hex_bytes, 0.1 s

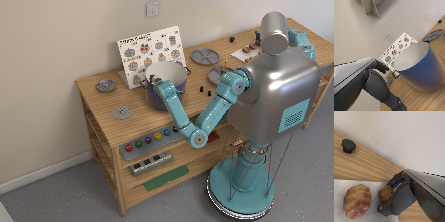R 724 1257 2022, 1 100 0, 1 0 100, 50, tips 15 11 125, 21 75 126, 4 79 125. L -15 1036 1189, -11 94 32, 32 34 -88, 96, tips 15 12 123, 21 -106 124, 4 -106 125. Base. Camera 2128, 2 70 71, 100 -3 0

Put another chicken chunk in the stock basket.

800800800800800800A6A80C8467F37F47E67F48007EC7F7800800800800800800000800800800800800800800800800800800800
